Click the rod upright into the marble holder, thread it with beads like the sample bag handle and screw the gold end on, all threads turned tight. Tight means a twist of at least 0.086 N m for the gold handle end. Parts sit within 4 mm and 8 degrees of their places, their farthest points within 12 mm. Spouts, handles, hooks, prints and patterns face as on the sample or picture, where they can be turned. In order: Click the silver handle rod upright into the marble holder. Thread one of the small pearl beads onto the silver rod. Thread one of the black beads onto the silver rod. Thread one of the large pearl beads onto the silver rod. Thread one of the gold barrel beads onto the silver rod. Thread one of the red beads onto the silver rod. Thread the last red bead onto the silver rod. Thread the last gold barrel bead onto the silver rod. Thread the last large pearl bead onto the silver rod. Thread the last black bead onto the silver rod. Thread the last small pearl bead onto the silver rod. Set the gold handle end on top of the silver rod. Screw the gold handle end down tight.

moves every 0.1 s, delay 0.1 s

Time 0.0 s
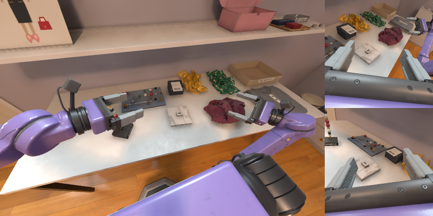C550 R579596331421512561553462576094e570645265 L474569307574529561565493424094e369551219 E480551

hold
R500497500 L500497500
R500491500e500491500 L500491500e500491500
R500483500e500482500 L500483500e500482500
R500474500e500475500 L500474500e500475500
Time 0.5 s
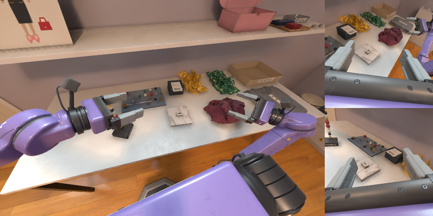C551 R580595331421512561553462576094e570646265 L474569307574529561565493424094e369551219 E480551

R500469499e502473503 L500469499e500474500
R500470500e502473503 L500470500e500474500
R500473500e501474501 L500473500e500475500
R500475500e500475500 L500474500e500475500
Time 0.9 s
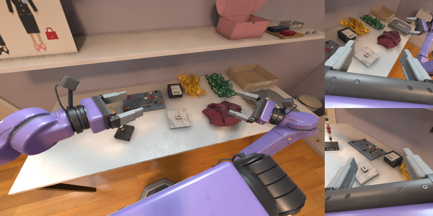C550 R580594331421512561553462576094e570645266 L474567307574529561565493425094e369550219 E480551

R500475500e500475500 L500475500e500475500
R500477500e499475499 L500477500e500475500
R500482500e497477496 L500482500e500476500
R500490500e497485496 Le500484500
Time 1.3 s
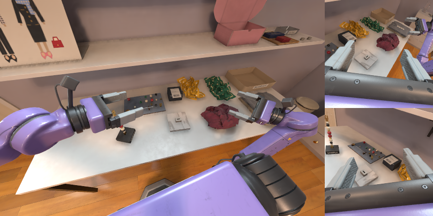C550 R580595331421512561553462576094e570646266 L474568307574529561565493424094e369551219 E480551

hold
hold
hold
L500499500
B500500495
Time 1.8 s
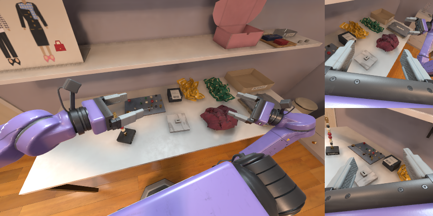C550 R580596331421512561553462576094e570645264 L474569307574529561565492424094e369550219 E480551

B500500487
B500500476
B500500466
R501500499 B500500457
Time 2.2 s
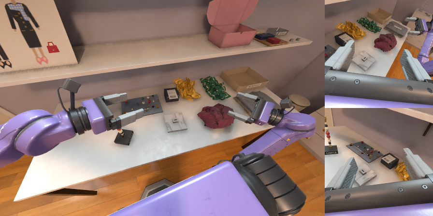C550 R580596331421512561553462576094e569645266 L474569307574529561565493424094e369550217 E480551

B500500450
R501500499 L501500500 B500500443
B500500436
B500500429
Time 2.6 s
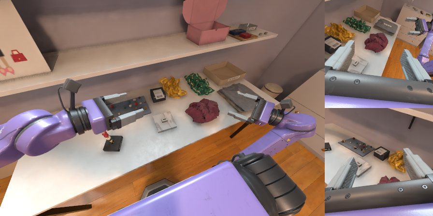C550 R580596331421512561553462576094e570645264 L474569307574529561565493424094e369550219 E480551

R501500500 L501499500 B500500425
B500500422
B500500419
B500500418
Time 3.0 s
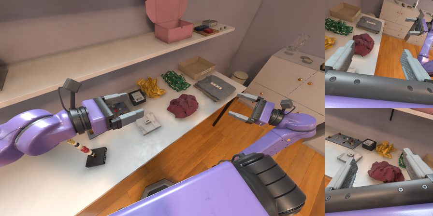C551 R580596331421512561553462576094e568645266 L474569307574529561565493424094e369550215 E480551

R500499499 L500500500 B500500418
B500500419
B500500421
B500500424
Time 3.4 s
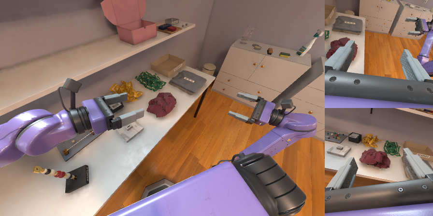C550 R580596331421512561553462576094e568645266 L474569307574529561565493424094e369550215 E480551

R500500500 B500500429
B500500435
B500500442
B500500449
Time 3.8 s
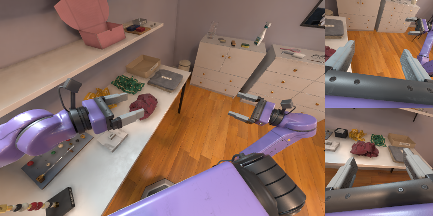C550 R580596331421512561553462576094e569645266 L474569307574529561565493424094e369550216 E480551

B500500457
R499500500 B500500466
L499500499 B500500476
B500500485
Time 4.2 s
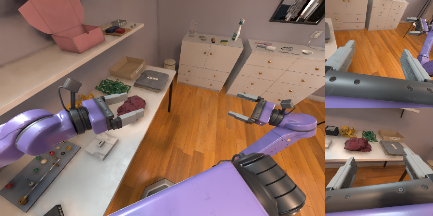C550 R580596331421512561553462576094e569645265 L474569307574529561565493424094e369550218 E480551

R498499501 L498500499
hold
hold
hold
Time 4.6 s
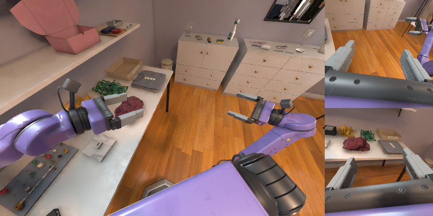C550 R580596331421512561553462576094e570645265 L474569307574529561565493425094e369550219 E480551

hold
hold
E509499
E533497
E566493
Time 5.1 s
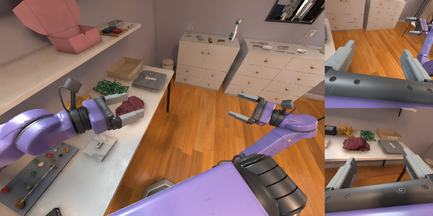C550 R581596330423512562554462575094e570645263 L475569307575529559564493423094e369551221 E481551

E599490
E624487
E636486
E633486
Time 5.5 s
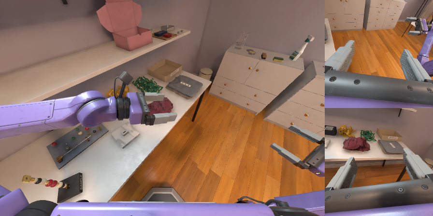C548 R615597286454512588580462547094e578646230 L509570309593529524527493404094e377551273 E505548

E614488
E583491
hold
hold
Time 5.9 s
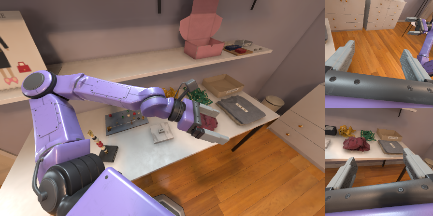C545 R629598226499512599592462506094e571647192 L544571294593529480481493402094e411553321 E531545

hold
hold
hold
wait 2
L497507503500500502460
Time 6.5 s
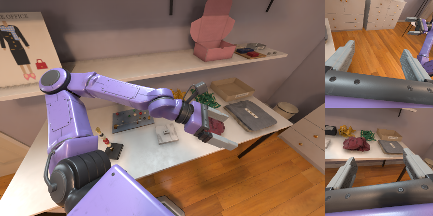C545 R629598220503512599592462501094e569648189 L547571291593529476477493403094e415553325 E534545

L493515508500499505460
L486530516500498510460
L479542523500497514476
L474553528500497518500
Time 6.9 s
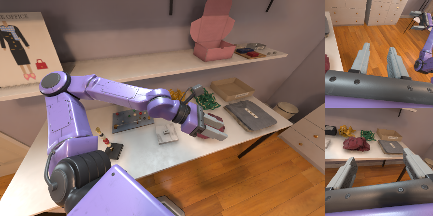C545 R629598220503512599592462502094e569648189 L544578295590536477479491403029e413555325 E534545

L471557531500497520500
L469558531500497521500
L468558532500497521500
L467557532500496521500
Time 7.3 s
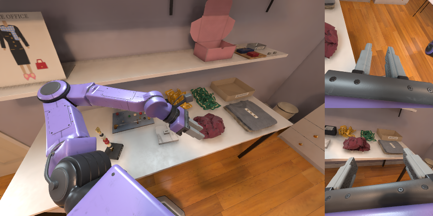C545 R629598220503512599592462502094e569648189 L534598306581556480485487402030e407563323 E534545

L465556532500496521500
L464555532500496521500
L462554532500496521500
L460552533500496521500
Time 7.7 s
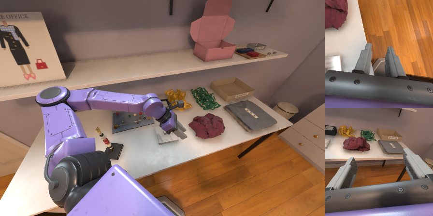C545 R629598220503512599592462502094e569648189 L522618317565574483493483402030e403568321 E534545

L457550533500496522500
L454547533501497522500
L452545533501497521500
L449542533501497521500
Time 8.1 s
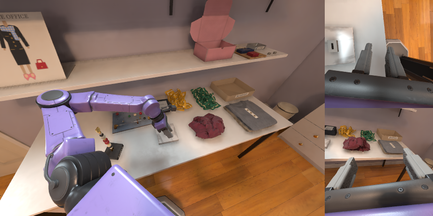C545 R629598220503512599592462502094e569648189 L507636328545588485501483402030e401570320 E534545

L447539533501496521500
L445536533501496521500
L444534533501496520500
L442531532500496520500
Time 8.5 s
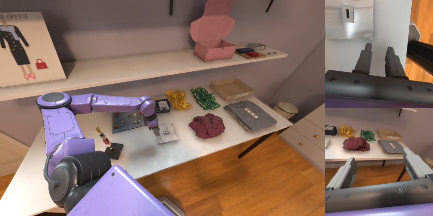C545 R629598220503512599592462502094e569648189 L488649340523596487509484402030e400572319 E534545

L441529532500496520500
L439525533501497520500
L438522533501497520500
L437518533501497519500
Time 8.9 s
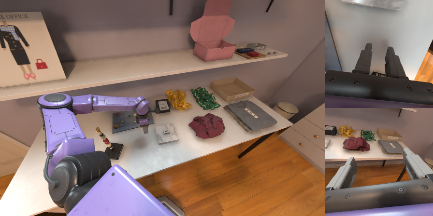C545 R629598220503512599592462502094e569648189 L464661352498599487517487402030e400573319 E534545

L436516532501497519500
L435513532501497518500
L435511532501497518500
L435509532501497518500
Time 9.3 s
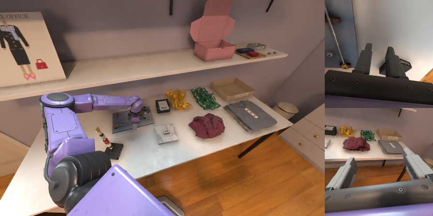C545 R629598220503512599592462501094e569648189 L445665362480597486523491403030e400573320 E534545

L435508531501498518500
L437506530501498517500
L441505529501498516500
L454503524502498512500
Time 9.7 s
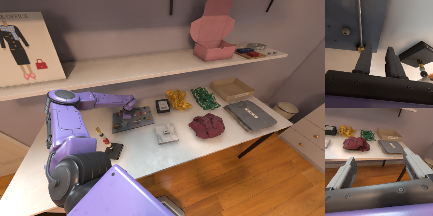C545 R629598220503512599592462501094e569648189 L422669372461591485527496404030e404571322 E534545

L468501517502499509500
L483500510
L493499505
hold
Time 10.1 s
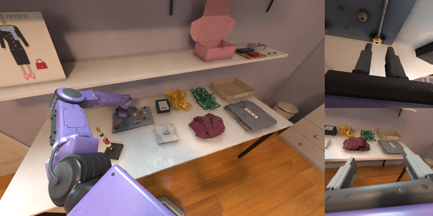C545 R629598220503512599592462501094e569648189 L411670377453587485529500404030e407571325 E534545

hold
hold
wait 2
L501507500500500500492
L501515501
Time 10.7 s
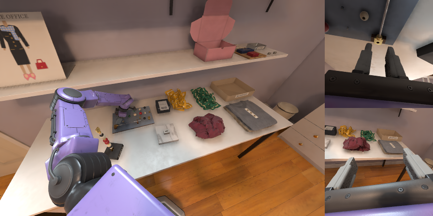C545 R629598220503512599592462501094e569648189 L411669378452587486529500404029e407571325 E534545

L501527501
L501533502
L501531501
L501522501
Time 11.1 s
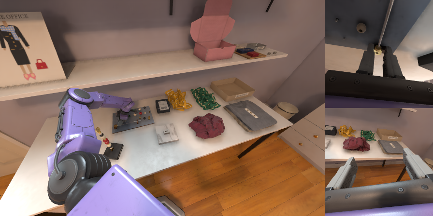C545 R629598220503512599592462501094e569648189 L411679378452587485529500404022e412574328 E534545

L501512500
hold
hold
hold
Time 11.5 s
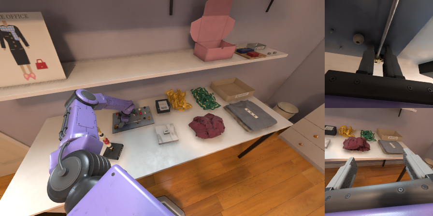C545 R629598220503512599592462501094e569648189 L412683378452587486529500404022e415577330 E534545

hold
hold
L500499500500500500478
hold
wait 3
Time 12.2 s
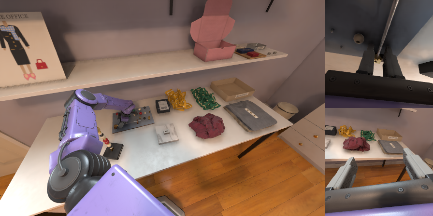C545 R629598220503512599592462501094e569648189 L412683378452587486529500404004e415577330 E534545

hold
L500496500
L500490500
L503481500501499500500
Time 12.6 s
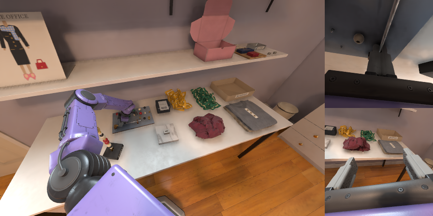C545 R629598220503512599592462501094e569648189 L412682378452587486529500404003e414576329 E534545

L508475498502498499500
L520474497505496497500
L535479495509493494500
L546485494513490492500
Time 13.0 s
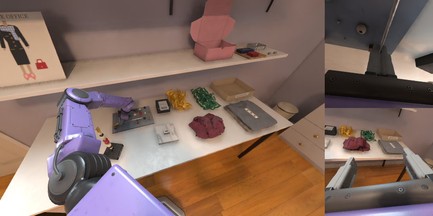C545 R629598220503512599592462501094e569648189 L415675378454588487531502405003e411573327 E534545

L550489494515488491500e486500490
L549491493516487490500
L546493493516487489500
L543493493516487489500
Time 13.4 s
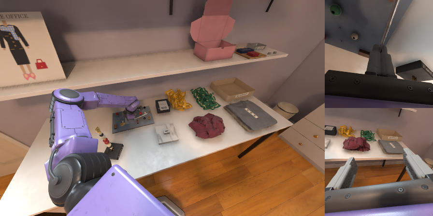C545 R629598220503512599592462501094e570647189 L431670375464593498544515411003e406572324 E534545

L540494493516488489500
L538494493516488490500
L535495492516487490500
L534495493516487489500
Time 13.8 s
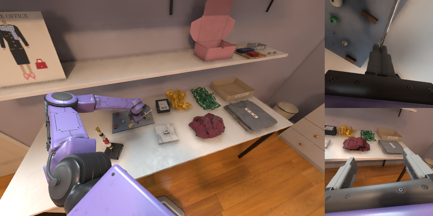C545 R629598220503512599592462502094e570647189 L446668373476596512559524423003e402573321 E534545

L532496493516487489500
L530496493516488489500
L529496493516488490500
L528496493516487490500
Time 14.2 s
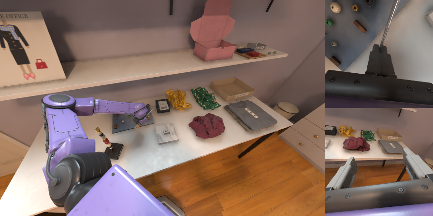C545 R629598220503512599592462501094e570647189 L457666370485595528574529439003e400575320 E534545

L527496493517487490500
L526496492517487489500
L524496492517487489500
L523496492516488489500
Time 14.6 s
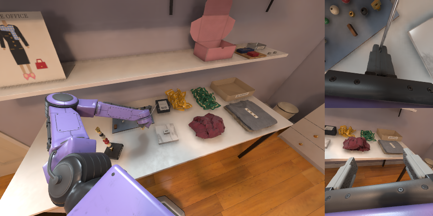C545 R629598220503512599592462501094e570647189 L467665368491589545585530458003e402574321 E534545

L522496493516488490500
L522496493516488490500
L521496492516487490500
L520496492516487489500
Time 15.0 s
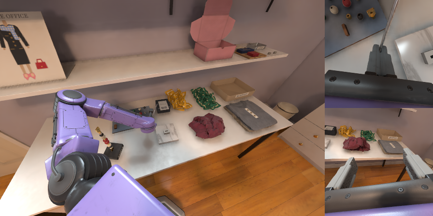C545 R629598220503512599592462501094e570647189 L475664365494579561594525477003e409574326 E534545

L519496492517487489500
L518497492517487490500
L518497491516487490500
L516497492515489491500e539507514
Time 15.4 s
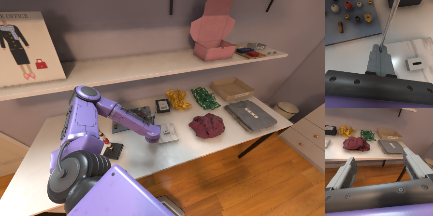C545 R629598220503512599592462501094e570647189 L482662362492566575599515497003e421574333 E534545

L513497493512491492500e532509510
L509498494510492494500
L508498495508493495500
L506499496507495496500
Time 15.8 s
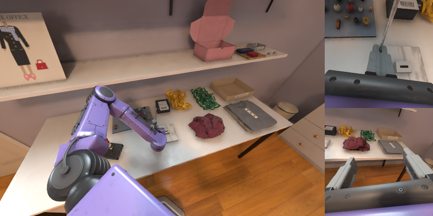C545 R629599220503512599592462501094e569648189 L486662360489555583599504511003e433578337 E534545

hold
hold
hold
hold
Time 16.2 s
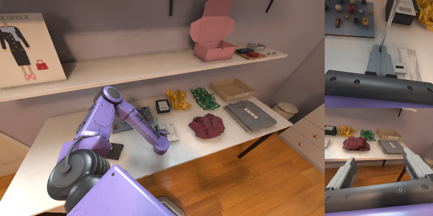C545 R629599220503512599592462501094e568648189 L488662359487550586599500515003e438579337 E534545

L506500501
L513501503
L522502504
L527502504
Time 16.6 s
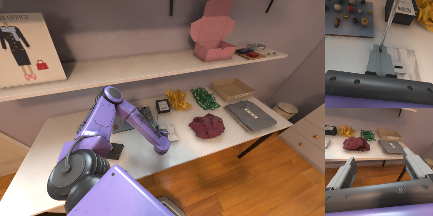C545 R629599220503512599592462501094e569648189 L490662359487550586599500515003e441579338 E534545

L529502505
L528502505
L524503504
L519505503
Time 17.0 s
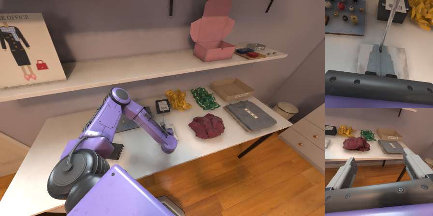C545 R629599220503512599592462501094e569648189 L500663361487550586599500515003e448581338 E534545

L512506502
L505506501
L501505500
L500504500
